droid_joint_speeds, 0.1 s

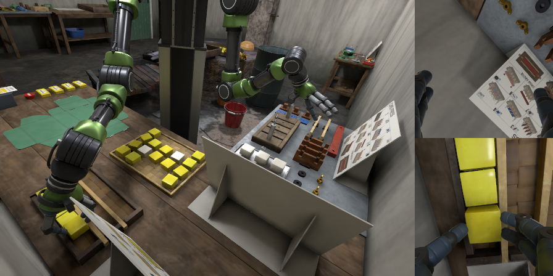R joints 0 35 55 -29 -61 -131, 722 -265 61, 0 0 -100, -75 66 0, 41, tips 0 -29 145, 12 29 147, -12 29 147. L joints 36 1 135 -32 -110 -43, 416 548 287, 61 56 -56, -77 25 -59, 126, tips 0 75 145, 12 -74 147, -12 -74 147. Torso joints 650. Base. Camera 1061 21 622, -80 12 -58, 7 99 11

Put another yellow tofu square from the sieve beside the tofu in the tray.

[0.01, 0.00, -0.09, -0.02, 0.08, 0.04, 0.79, 0.000, 0.000, 0.000, 0.000, 0.000, 0.000, 0.000, 0.000, 0.000, 0.00, 0.00, 0.00, 0.00, 0.00, 0.00, 0.00, 0.000, 0.000, 0.000, 0.000, 0.000, 0.000, 0.000, 0.000, 0.000, 0.000, 0.000, 0.000, 0.00]
